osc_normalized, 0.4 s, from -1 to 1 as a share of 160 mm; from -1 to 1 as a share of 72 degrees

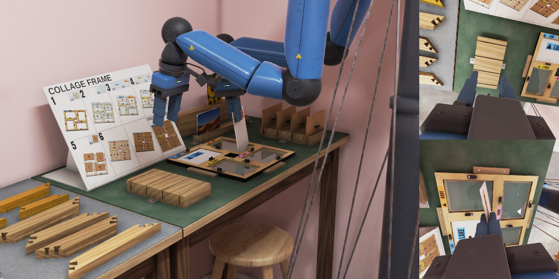R 464 -80 117, -16 -7 -98, -96 -21 17, 5. L 425 299 206, 20 0 -98, -1 -100 0, 44. Base. Camera -549 1426 614, 57 -77 -30, -81 -59 -1

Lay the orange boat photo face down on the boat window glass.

[-0.046, -0.016, -0.029, 0.000, 0.000, -0.143, 0.99, 0.000, 0.000, 0.000, 0.000, 0.000, 0.000, 0.07, 0.000, 0.000, 0.000]
